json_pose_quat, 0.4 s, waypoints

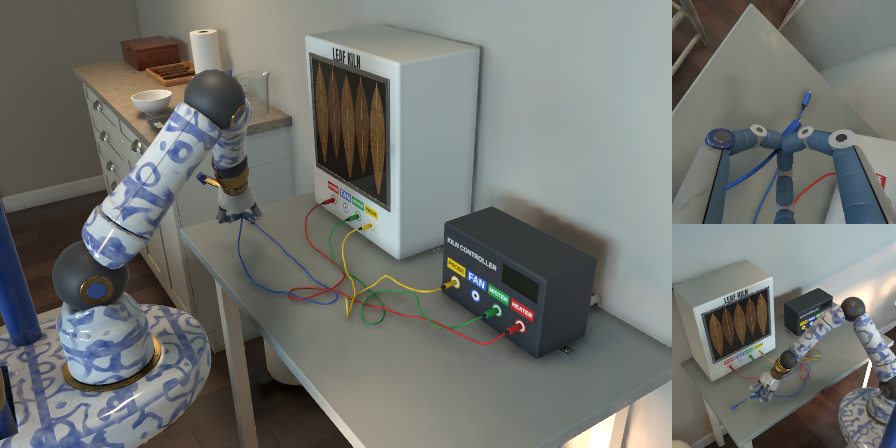R 455 397 76, 23 55 -80, 96 1 29, 1, tips 0 -10 133, 5 3 130, -8 6 133. Base. Camera -9 -946 758, 42 78 -46, 87 -50 -5
{"arm": {"position": [0.455, 0.397, 0.076], "rotation": [0.105, -0.636, -0.703, -0.299], "gripper": 0.001, "thumb": [0.000, -0.010, 0.133], "index": [0.005, 0.003, 0.130], "middle": [-0.008, 0.006, 0.133]}, "base": [0.000, 0.000, 0.000]}

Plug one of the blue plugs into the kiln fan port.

{"arm": {"position": [0.511, 0.374, 0.083], "rotation": [0.040, -0.758, -0.565, -0.323], "gripper": 0.000, "thumb": [0.000, 0.001, 0.126], "index": [-0.004, -0.002, 0.123], "middle": [0.005, -0.003, 0.122]}}
